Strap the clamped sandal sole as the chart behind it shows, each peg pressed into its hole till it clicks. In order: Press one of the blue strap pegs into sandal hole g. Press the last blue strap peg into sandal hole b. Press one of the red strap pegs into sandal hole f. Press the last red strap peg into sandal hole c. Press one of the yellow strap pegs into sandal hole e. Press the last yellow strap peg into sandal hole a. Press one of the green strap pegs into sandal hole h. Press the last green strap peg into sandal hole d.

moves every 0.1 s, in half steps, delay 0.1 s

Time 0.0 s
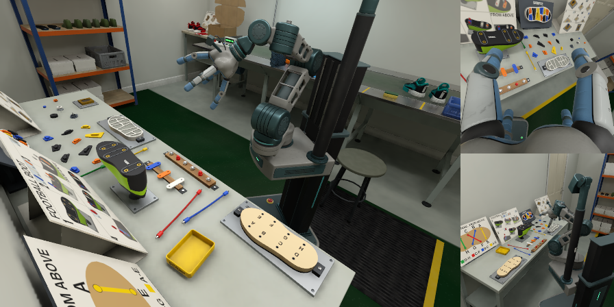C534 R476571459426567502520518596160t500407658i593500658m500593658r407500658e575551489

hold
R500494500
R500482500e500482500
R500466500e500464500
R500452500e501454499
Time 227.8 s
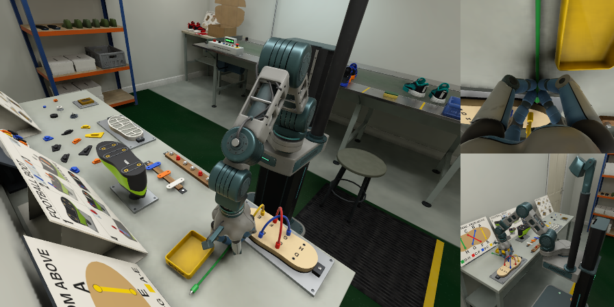C534 R513646358511598517482485597010t500486657i515500657m500515656r485500656e533532391

Rt500502499i496500498
R500502500t500499499i499500499m500501500r499500500
Rt500496500i503500500m500504501r496500501
Rt500495501i504500501m500505502r495500502
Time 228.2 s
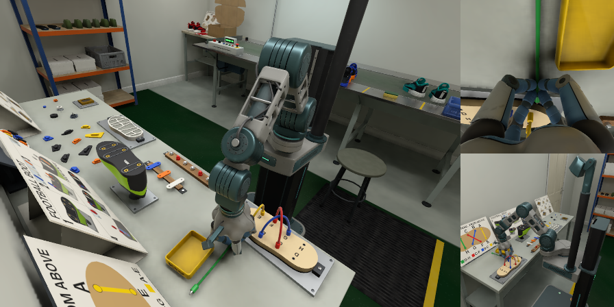C534 R513647358511598517482485597011t500485657i516500657m500515656r485500656e533532391

Ri504500501m500505502r494500502
hold
Rr499500500
R500502500
R500504500
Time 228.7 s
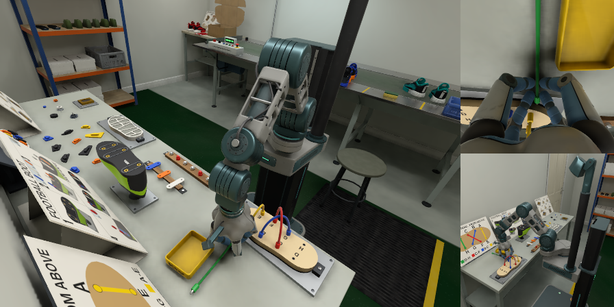C534 R513647358511598517482485597020t500481658i520500658m500520657r480500657e533532391

hold
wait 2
Rt500505500i495500500m500495500r504500500
hold
Ri495500500m500495500r504500500
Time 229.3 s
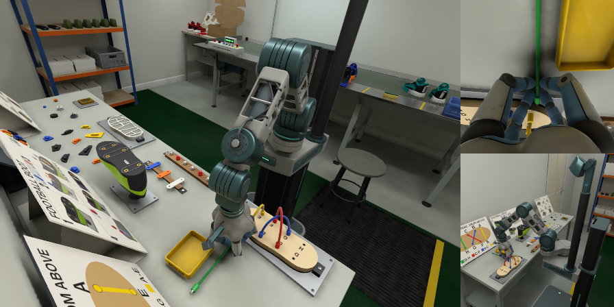C534 R513647357511598517482485597018t500482657i519500657m500519657r481500657e533532391

Rt500502499i497500499m500498499r502500499
Rt500506497i492500496m500492496r507500496
Rt500509496i487500494m500488494r512500494
Rt500510495i486500493m500486493r513500493
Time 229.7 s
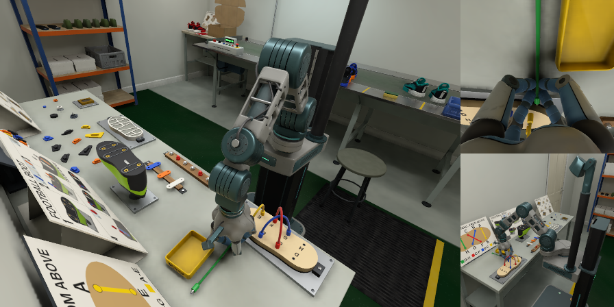C534 R513647357511598517482485597013t500484658i516500658m500516658r483500657e533532391

Rt500509496
Rm500488494r512500495
hold
hold
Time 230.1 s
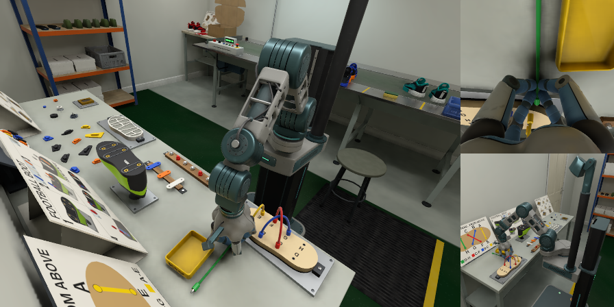C534 R513647358511598517482485597010t500486657i515500657m500515657r485500656e533533391

hold
hold
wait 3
R497486497497500500500
R497472494496500502500
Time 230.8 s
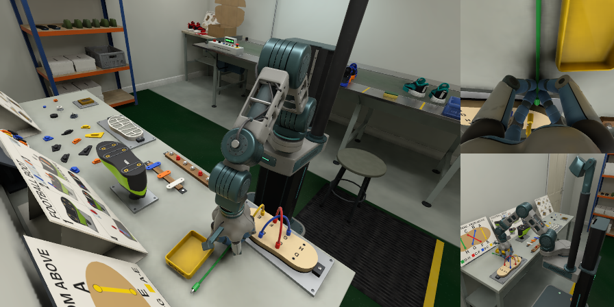C534 R513647358511598517482485597010t500486657i515500657m500515657r485500657e533533391

R497462492490500507500t500507497i490500495m500490495r509500495
R498460490483498512500t500504498i494500497m500494497r505500497
R500456492476496514500i495500498m500495498r504500498
R500452492474496517500t500503498
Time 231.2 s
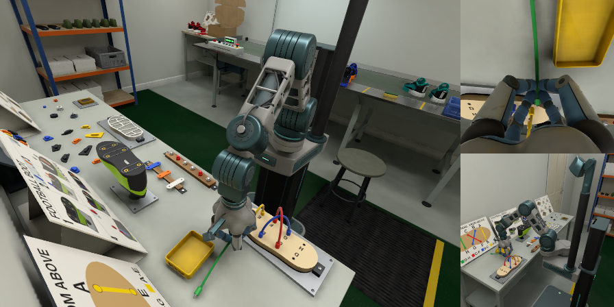C534 R513640356506599510482492598010t500486657i515500657m500515657r485500657e537527396

R504450490472496518500
R505448488471494520500
R504446490470496518500
R505444491470496518500
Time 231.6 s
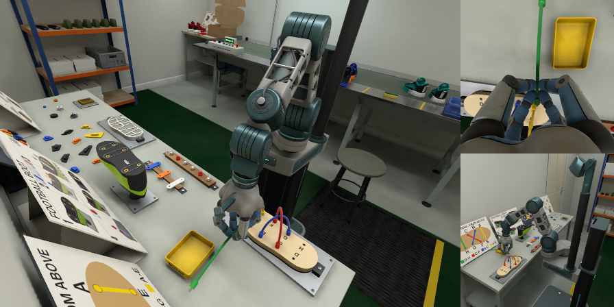C534 R513629353493599489478509597010t500485657i515500657m500515657r485500657e547519408

R510442490470496518500
R511442488470496518500
R510442490471498517500
R508442491471498517500
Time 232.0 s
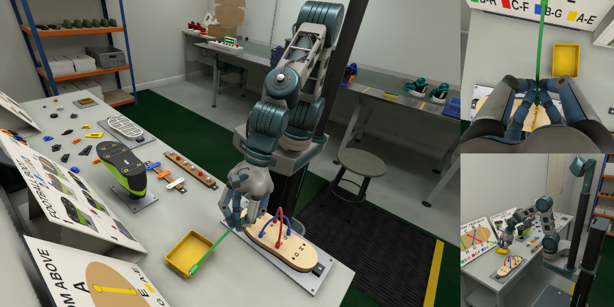C534 R514617350480592467473528592010t500485657i515500657m500515657r485500657e557514421

R508446491472498515500
R508454491475498515500
R507466493482498511500
R504476496488498508500
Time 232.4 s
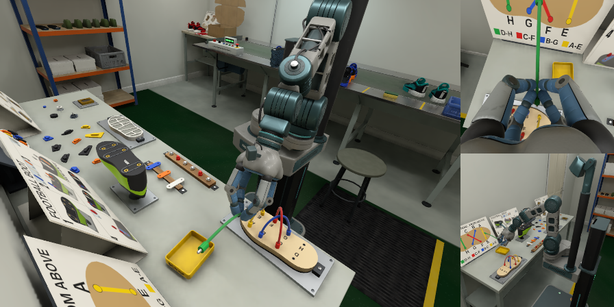C534 R516605347471581449467542585010t500485657i515500657m500515657r485500657e566512432

R501488499
hold
hold
hold
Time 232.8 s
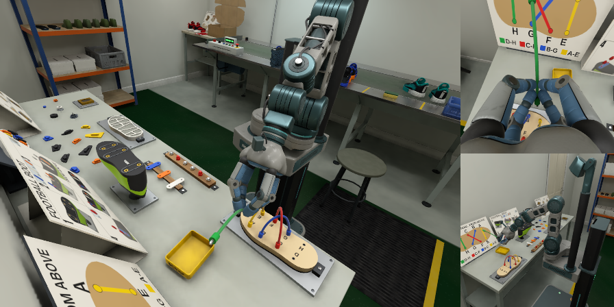C534 R516602347468577444465545582010t500485657i515500657m500515657r485500657e568512435

hold
hold
B493500506
B479500519
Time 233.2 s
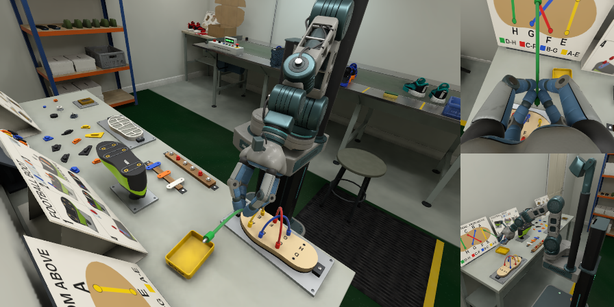C534 R516602347468577444465545582010t500485657i515500657m500515657r485500657e568512435

R506496503499500501500 B465499532
B455498540
B450498543
R499500501t500504498i494500497m500494497r505500498 B452499540
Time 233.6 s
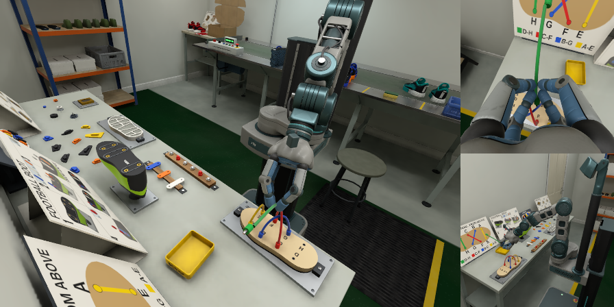C534 R539602354474577441457545578010t500485657i515500657m500515657r485500657e581512447

Rm500495497r504500498 B461499533
B475500524
Rr505500498
R493508490
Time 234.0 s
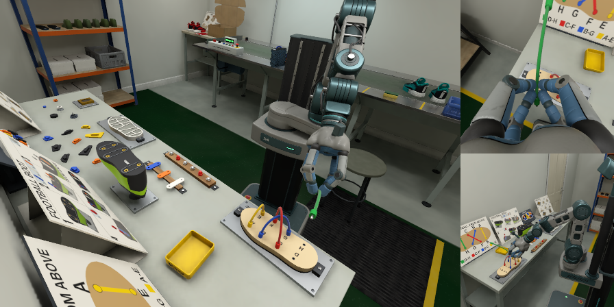C534 R564601367480576438449546573010t500486657i515500657m500515657r485500657e598512466

Rm500495498r504500498
R512508490
hold
hold
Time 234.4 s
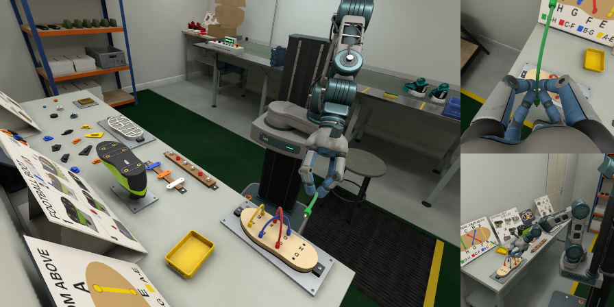C534 R562602365480577439450545573010t500486657i515500657m500515657r485500657e597512464

hold
hold
hold
hold
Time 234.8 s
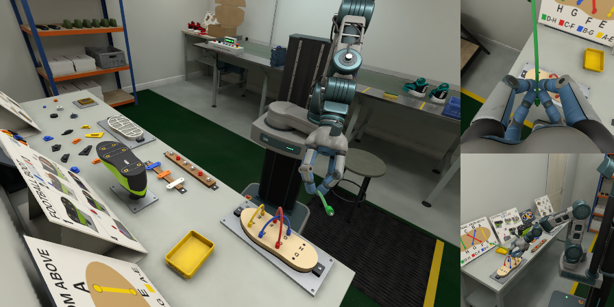C534 R563602365480576439449546573010t500486657i515500657m500515657r485500657e598512466

hold
hold
R501502501
R501504501497500500500
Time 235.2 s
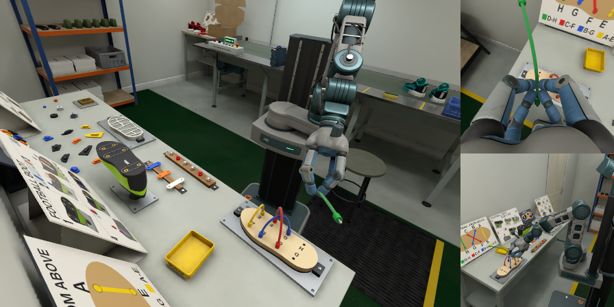C534 R563602365480576439449545573010t500486657i515500657m500515657r485500657e598512466

R501508499492500503500
R503518494485500505500
R504526490478500507500
R502532486471500508500e486508435
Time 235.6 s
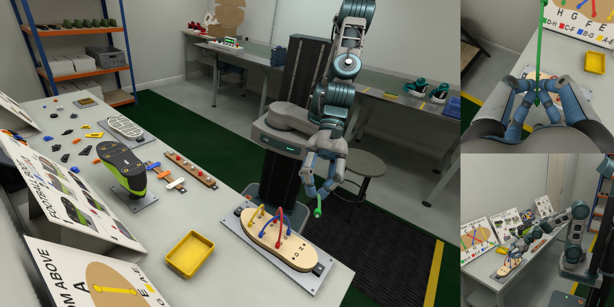C534 R563604364479572434448549570010t500486657i515500657m500515657r485500657e597512464

R504536484466498510500i493500497m500494497r506500498e480518422
R505540486465498511500i494500498r505500498e470528409
R502540483464498510500t500505498i493500497m500493497r506500497e458544401
R504540481464500510500i492500496m500492496r507500496e452558393
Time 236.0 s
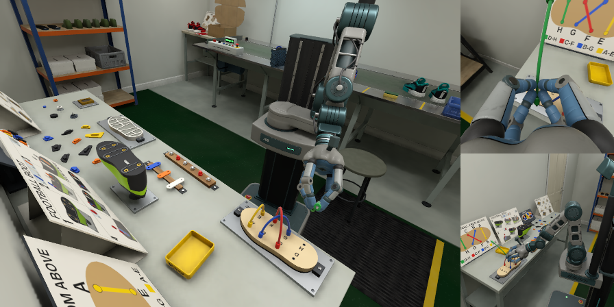C534 R563609360475557421445558559010t500486657i515500657m500515657r485500657e595515453

R504544481466500510500t500506497i490500495m500491495r509500496e445578397
R501550482475500509500t500507497i489500495m500489495e446586417
R495552485t500508496i488500494m500488494r511500495e455580439
R498548490494500500500
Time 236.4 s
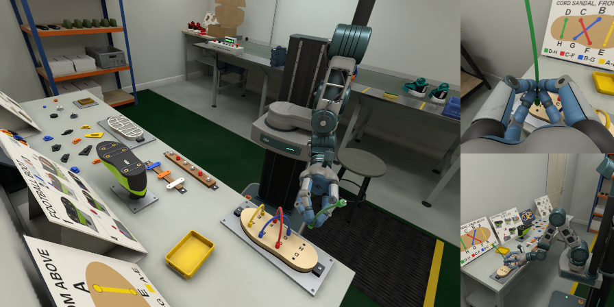C534 R563619355472533410439567543009t500486657i514500657m500515657r485500657e586528435

R501538493
R501522499t500506497i490500495m500490495r509500496
Rt500504498i494500497m500494497r505500497
Rt500503499i495500498m500495498r504500498
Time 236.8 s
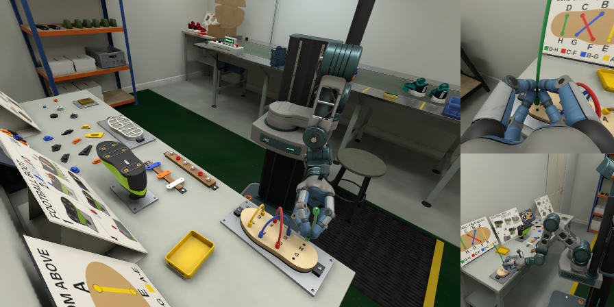C534 R562627353472531409439568542009t500486657i514500657m500515657r485500657e582537430

R500502503
hold
hold
hold
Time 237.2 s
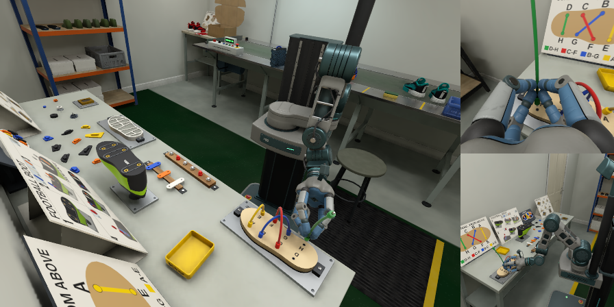C534 R562627353472531409439568542010t500486657i515500657m500515657r485500657e582538431

hold
hold
hold
R502502504
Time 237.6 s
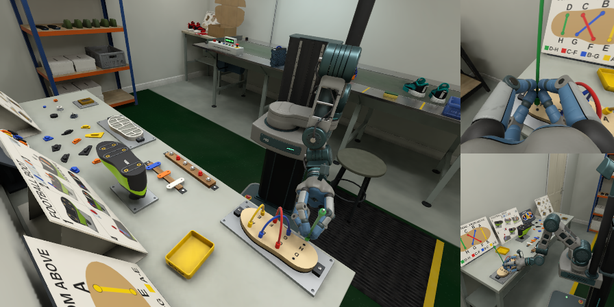C534 R562627353472531409439568542010t500486657i515500657m500515657r485500657e582538431

R503502506
hold
hold
hold
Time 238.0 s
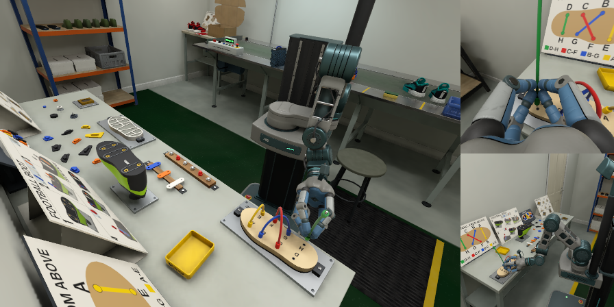C534 R563627354472531409439568542010t500486657i515500657m500515657r485500657e582538431

hold
hold
hold
hold
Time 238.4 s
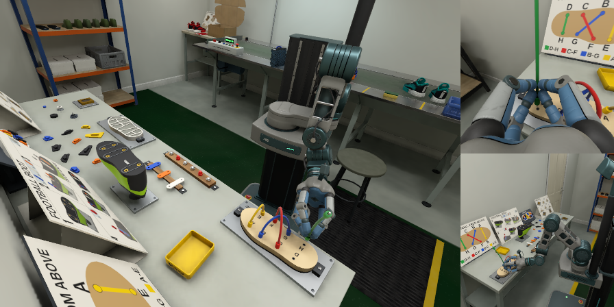C534 R563627353472531409439568542010t500486657i515500657m500515657r485500657e582538431

hold
hold
hold
hold
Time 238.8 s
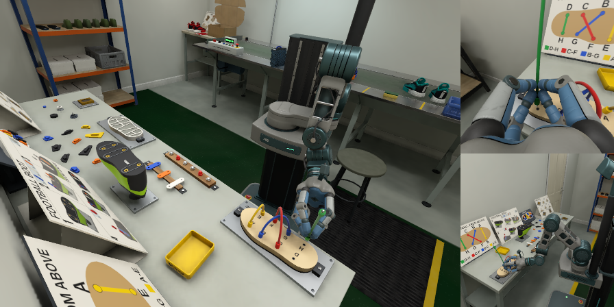C534 R563627353472531409439568542010t500486657i515500657m500515657r485500657e582538431

hold
hold
hold
hold
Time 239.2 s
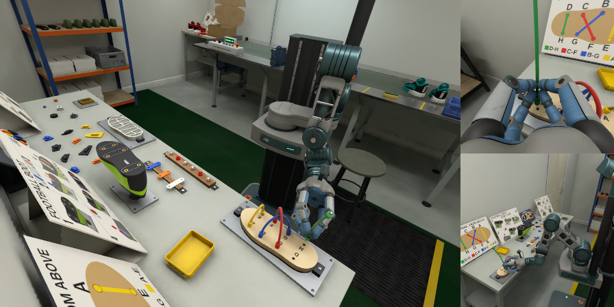C534 R563627353472531409439568542010t500486657i515500657m500515657r485500657e582538431

hold
hold
hold
hold
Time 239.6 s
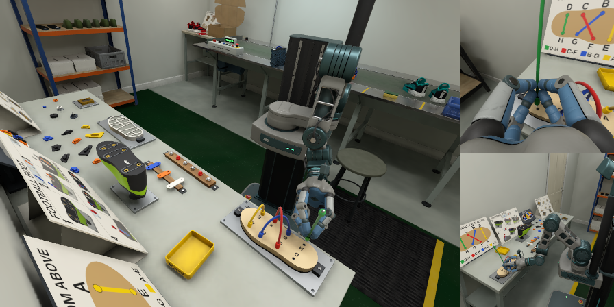C534 R563627353472531409439568542010t500486657i515500657m500515657r485500657e582538431

hold
hold
hold
hold
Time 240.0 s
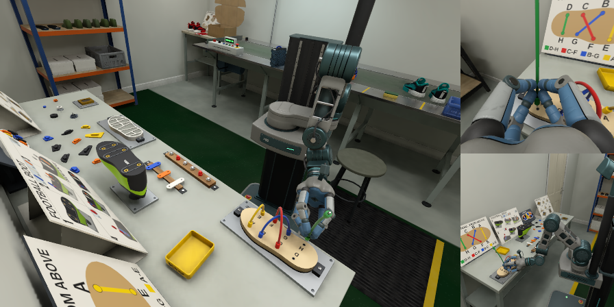C534 R563627353472531409439568542010t500486657i515500657m500515657r485500657e582538431

hold
hold
hold
hold
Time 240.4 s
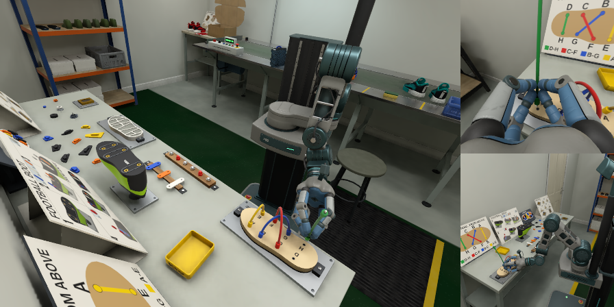C534 R563627353472531409439568542010t500486657i515500657m500515657r485500657e582538431

hold
hold
hold
hold
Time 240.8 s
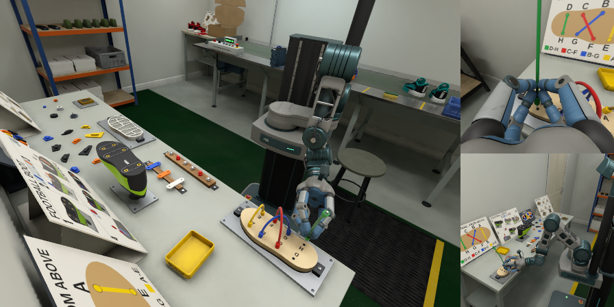C534 R563627353472531409439568542010t500486657i515500657m500515657r485500657e582538431

hold
hold
Re485506484
Re475508477
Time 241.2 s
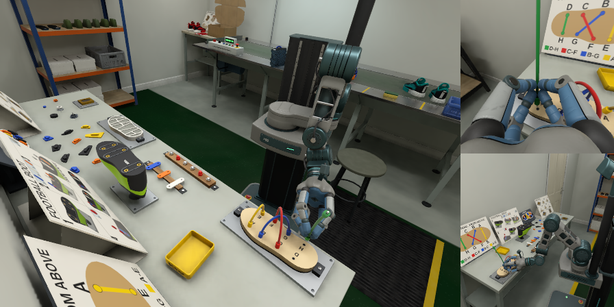C534 R563627353472531409439568542010t500486657i515500657m500515657r485500657e582538431

R499506504
R497514506
R499516507
R500516506
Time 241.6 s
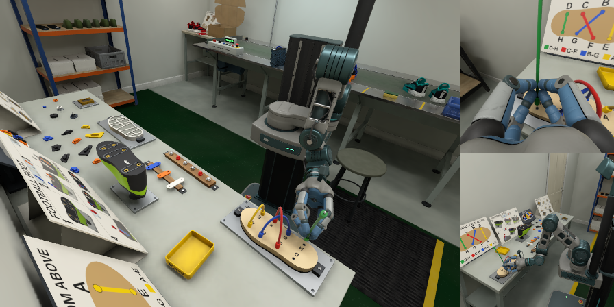C534 R562629354472531409439568542010t500486657i515500657m500515657r485500657e580539430

R500514503
R500512500
R500508500
R500508500
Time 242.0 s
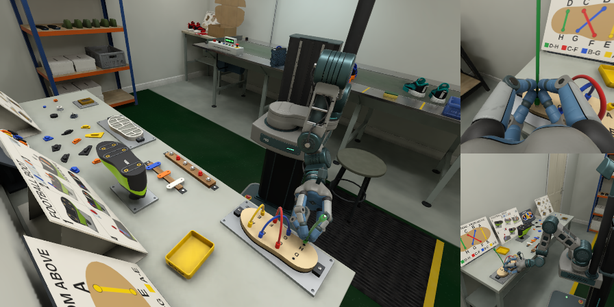C534 R562631354472531409439568542010t500486657i515500657m500515657r485500657e579542430

R499508501
R499508504
R502508507
R502512510t500504498i494500497m500494497r505500498
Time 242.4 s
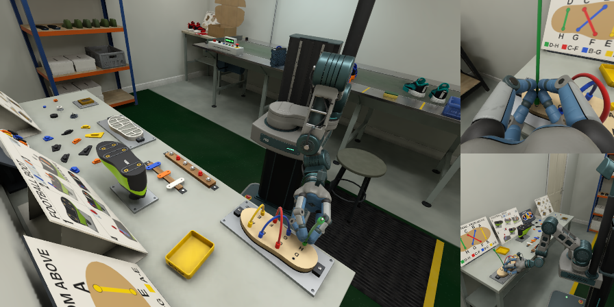C534 R562633353472531409439568542010t500486657i515500657m500515657r485500657e579544429

R502514510t500505497i493500496m500493496r506500497
R505518510t500506497i491500496m500492496r507500497
R503522508t500507497i490500495m500491496r508500496
R503526508t500508496i489500494m500490495r509500495
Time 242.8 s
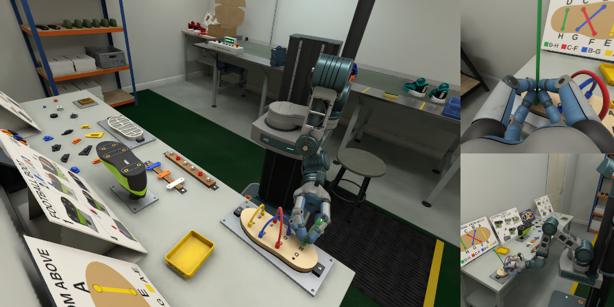C534 R562634354471530409439568541009t500486657i515500657m500514657r486500656e578546430

R506530508i487500494m500489495r510500495
R506534511
R506536511m500489495
hold
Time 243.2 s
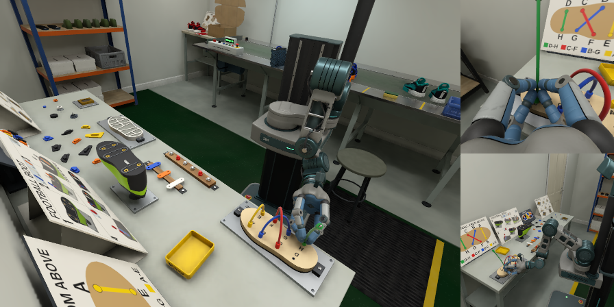C534 R561634354471528408439569540009t500486657i515500657m500513656r487500656e578548430

R507534510508498500500
hold
hold
hold
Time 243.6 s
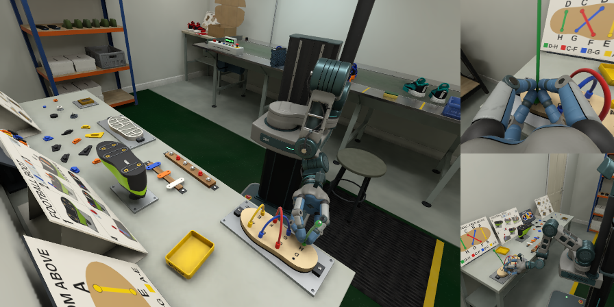C534 R561634354471527408439569540008t500486657i515500658m500513657r487500656e578548430

hold
hold
hold
hold
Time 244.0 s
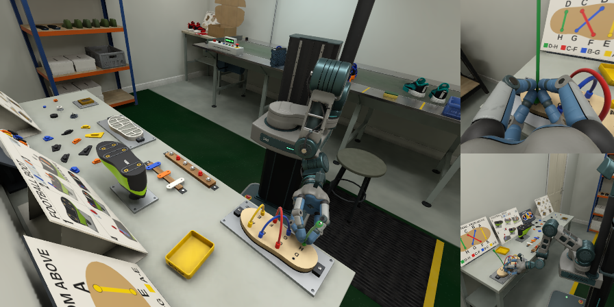C534 R561634354471527408439569540008t500486657i515500658m500513657r487500656e578548430

R509534514
R511534515
R513534515
R513534515
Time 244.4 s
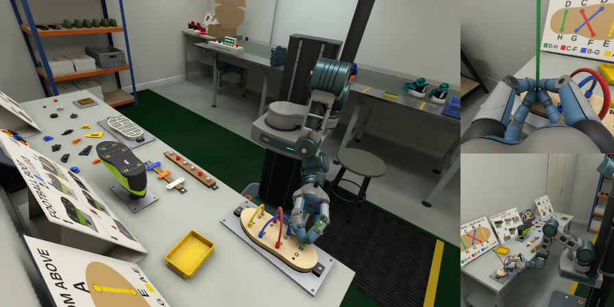C534 R562634354471527408439569540008t500486657i515500658m500513657r487500656e578548431

R512532514e484516479
R510528512e484516479
Re482512481
hold
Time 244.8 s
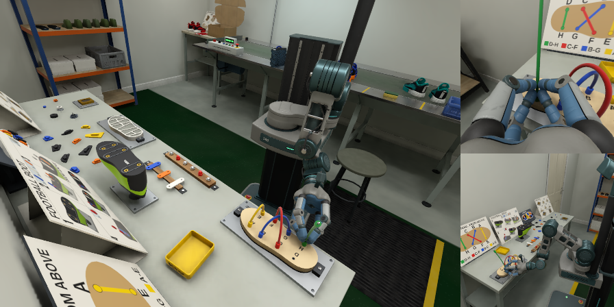C534 R563636355471528409439568540008t500486657i515500658m500513656r487500656e578549430

hold
hold
hold
R506518508t500507497i490500495m500492496r507500496
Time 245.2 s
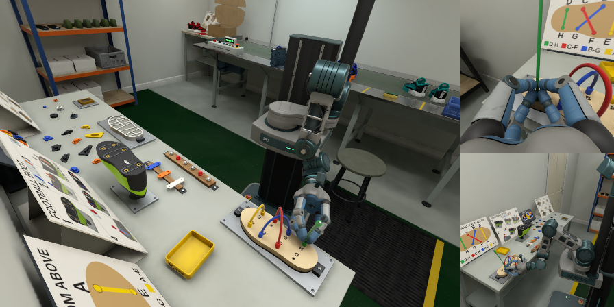C534 R563636355471528409439568540008t500486657i515500658m500513657r487500656e577549430

R505514507t500505497i492500496m500494497r505500497
R503510506t500505498i493500497m500495498r504500498
R502506504t500504498i494500497m500496498r503500498
R502504504i495500498m500497499r503500499
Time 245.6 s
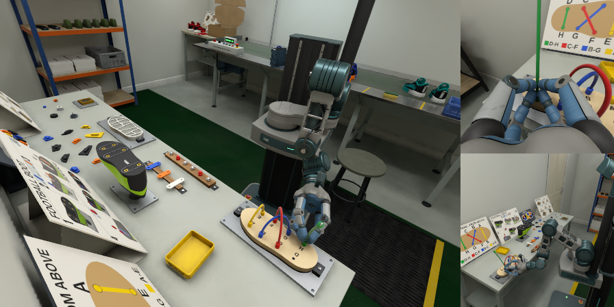C534 R563635355471529409439568541009t500486657i515500657m500514657r486500656e577548430

R500500503t500503499r502500499
R499496501i496500498m500497499
R499496501m500497499r502500499
Rt500502499
